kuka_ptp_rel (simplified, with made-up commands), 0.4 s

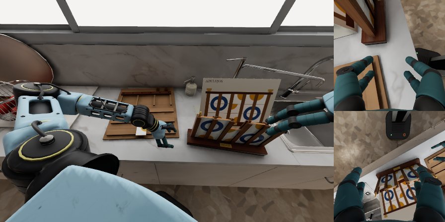R joints -37 135 68 110 -50 95 150, 380 -158 1307, 0 0 -100, 0 100 0, 112, tips 19 -66 131, 19 66 131, -19 66 131, -19 -66 131. L joints 69 82 -100 137 63 -39 76, 365 172 1002, 29 -46 -84, -93 -32 -15, 67, tips 18 42 131, 19 -41 131, -19 -42 131, -19 42 131. Torso joints 833. Base. Head 32 49. Camera 120 42 1531, 56 34 -75, 52 -85 0

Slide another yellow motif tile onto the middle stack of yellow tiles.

R: PTP_REL {A1 -0.10, A2 0.04, A3 -0.06, A4 -0.05, A5 -0.07, A6 -0.07, A7 -0.05}
L: PTP_REL {A1 1.96, A2 16.15, A3 -1.36, A4 -7.76, A5 31.42, A6 -0.19, A7 -31.60}
L: GRIP(66.6)
